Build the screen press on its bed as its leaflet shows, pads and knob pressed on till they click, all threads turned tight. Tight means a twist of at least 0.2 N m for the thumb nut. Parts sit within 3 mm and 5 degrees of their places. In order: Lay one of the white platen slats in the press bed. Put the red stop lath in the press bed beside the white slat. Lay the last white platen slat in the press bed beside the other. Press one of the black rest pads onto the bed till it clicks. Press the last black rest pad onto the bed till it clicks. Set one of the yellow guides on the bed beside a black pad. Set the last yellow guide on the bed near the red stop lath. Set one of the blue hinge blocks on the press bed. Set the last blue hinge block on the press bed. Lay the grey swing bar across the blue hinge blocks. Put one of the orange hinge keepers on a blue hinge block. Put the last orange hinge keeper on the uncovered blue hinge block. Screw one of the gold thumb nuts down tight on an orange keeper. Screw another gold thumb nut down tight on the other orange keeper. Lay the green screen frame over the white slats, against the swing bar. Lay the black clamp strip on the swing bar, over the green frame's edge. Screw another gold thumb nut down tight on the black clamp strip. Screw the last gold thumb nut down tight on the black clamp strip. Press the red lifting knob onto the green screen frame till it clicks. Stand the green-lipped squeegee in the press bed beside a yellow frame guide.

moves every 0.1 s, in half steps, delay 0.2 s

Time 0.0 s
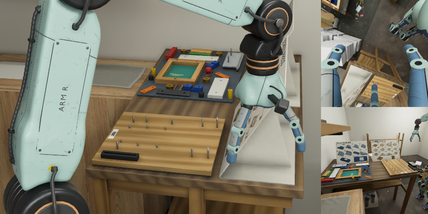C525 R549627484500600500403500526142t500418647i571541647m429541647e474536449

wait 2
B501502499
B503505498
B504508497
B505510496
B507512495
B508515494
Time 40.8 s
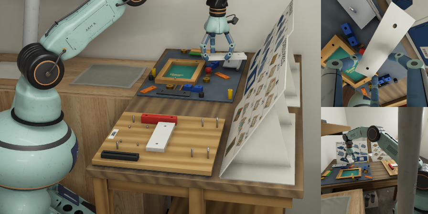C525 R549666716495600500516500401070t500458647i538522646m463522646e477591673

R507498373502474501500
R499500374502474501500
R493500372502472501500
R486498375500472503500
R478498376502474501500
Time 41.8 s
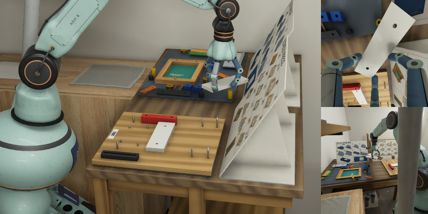C525 R544666644494600501565504424070t500458647i538522646m463522646e466569640

R432496395500472500500
R424498399500472500500
R414498407500472500500
R409498413500470500500
R402500420501470498500
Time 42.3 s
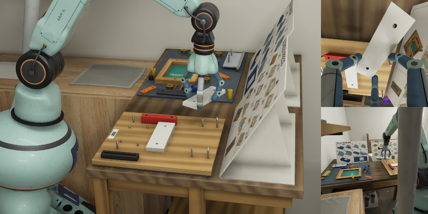C525 R525665615495600502582505444070t500458647i538522646m463522646e452560632

R397500427501470498500
R392502435498470499500
R395508445498472499500
R417526458499478502500
R445544471499484502500
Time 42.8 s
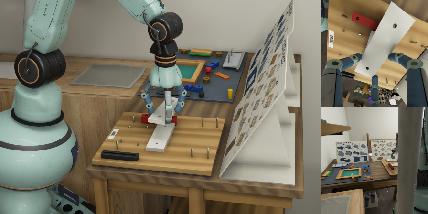C525 R500665596497600501594503466070t500458647i538522646m463522646e439554632

R473548486
R491540496
R500522500
R502506501
hold
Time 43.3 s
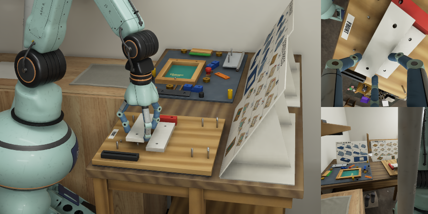C525 R486675589497600501598503478070t500458647i538522646m463522646e438554630

hold
R500504500501500496500
R500508500499500492500
R498508499499500492500
R498504499500500493500
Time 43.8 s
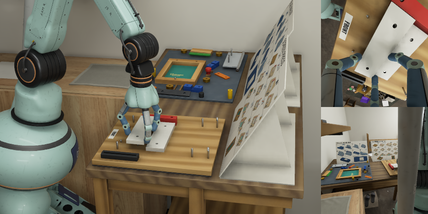C525 R486677589499600500598501478070t500458647i538522646m463522646e438554630

R500502500499500494500
R499504502499500494500
R499504502499498494500
R498502499497500493500
R497500500499500492500
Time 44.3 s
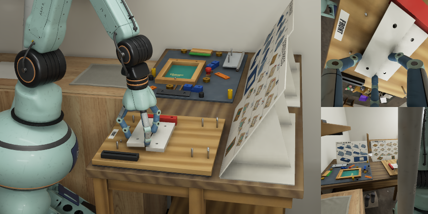C525 R486678589505600499597495478070t500458647i538522646m463522646e437554630

R499500502499500492500
R500502500499500492500
R498502499499500492500
R498500499497500493500
R500500500499500494500
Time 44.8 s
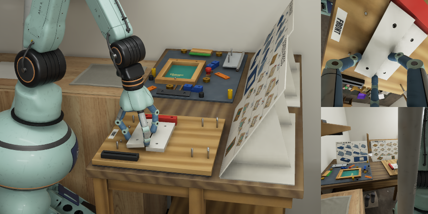C525 R486679589512599498597488478070t500458647i538522646m463522646e435553631

hold
hold
hold
Rt500503499i501501500m499500500
Rt500501500i500501500m500501500
Rt500498500i502501500m498501500
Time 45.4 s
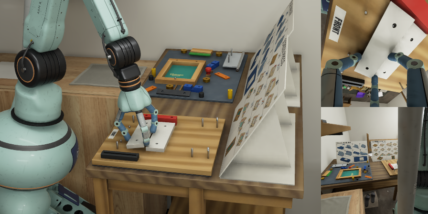C525 R486679589516599497596484479070t500457648i538522646m463522646e434552632

Rt500496500i504502500m496502500
Rt500492499
Rt500495499m496501500
Rm498501501
Ri501500501m498500501
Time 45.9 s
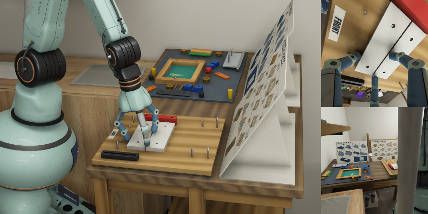C525 R486679589516599497596484479079t500451647i541524646m460524646e434552632

Rt500501500
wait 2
R499482502t500512500i490494500m510494500
R500460503
R506438512500502500500t500512500i489494500m511494500
R515430528502506501500t500512500i489494500m511494500
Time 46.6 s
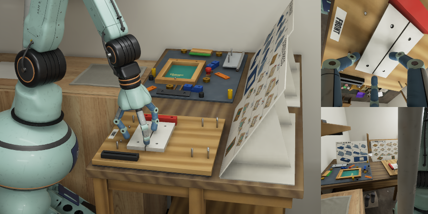C525 R486675589516599497596484479066t500460647i536520647m464521647e431552634

R535452562503512502500t500512500i489494500m511494500
R552480593504520505500t500512500i489494500m511494500
R559496606504522505500t500502499i497498499m503498499
R560500609505522503500t500506498i491495497m508495497
R560502609507522505500t500502500i497498499m503498499
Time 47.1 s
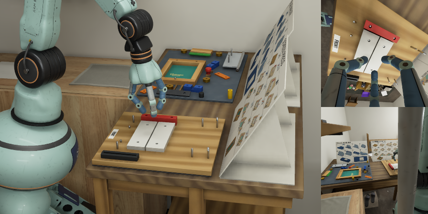C525 R495664605513599497594487467035t500475647i522513647m477513647e424550640

R562502613505522506500t500507498i491495497m509495497
R562502613505522506500t500510497i488493495m512493495
R562502613505524503500t500501500i500500501m500500501
R560502612505524503500t500503499i497498499m503498499
R562502610507522505500t500495503i507504504m493504504
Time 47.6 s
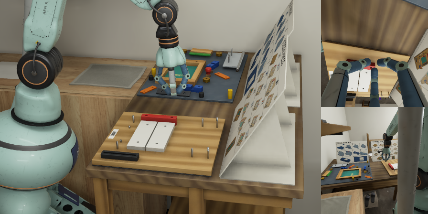C525 R513664638507600497584493446012t500484644i511506643m488507643e436553640

R563502611505522506500
R562504610504522505500
R555512603502522504500
R548524588502518504500
R531542556503512502500
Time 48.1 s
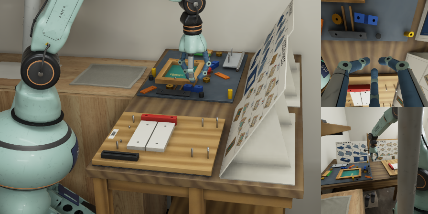C525 R529665667501600499571498429025t500479647i518510647m482510647e454561648

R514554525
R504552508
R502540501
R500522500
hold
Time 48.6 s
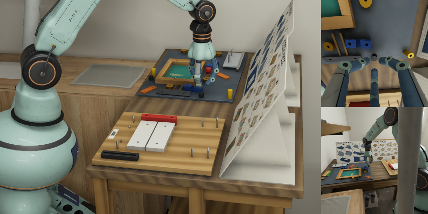C525 R533677675500600500567500426026t500479647i518510647m482510647e463568653

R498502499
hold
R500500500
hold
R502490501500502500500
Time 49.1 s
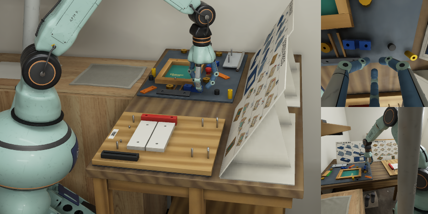C525 R533678675500600500567500426026t500479647i518510647m482510647e463568653

R503476502500504500500
R517470507500516500500
R540472513500534500500
R553484518500546500500
R552496520500546500500
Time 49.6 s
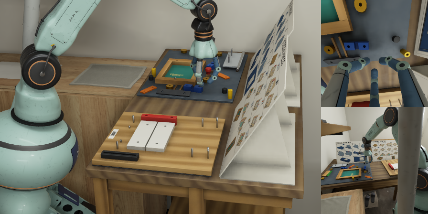C525 R537672677500600500556500417026t500479647i518510647m482510647e464569653

R540508516500536500500
R523520509500522500500
R512520504501510498500
R504510501
hold
